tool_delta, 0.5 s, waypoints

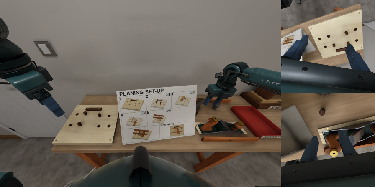R 400 395 366, -1 100 0, 100 1 -1, 45. L -282 223 195, 0 100 0, -86 0 50, 85. Base. Head 0 41. Camera 556, 0 66 75, 100 0 0

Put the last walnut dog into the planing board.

R546491579499501500500 L500500500500500500500 B500500500
